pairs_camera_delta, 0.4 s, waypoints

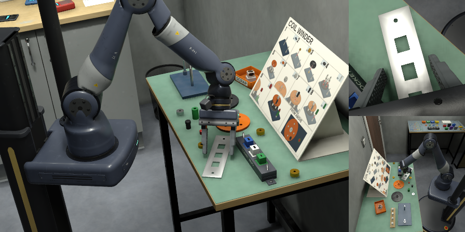R 128 101 1679, -2 100 5, -96 -4 27, 68. Base. Camera 968, -10 -86 -50

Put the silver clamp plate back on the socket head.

position x=+0 y=+7 z=+4 rotation rx=+0.1 ry=+0.0 rz=-0.1 | base forward=+0 left=+0 turn_left=+0.0
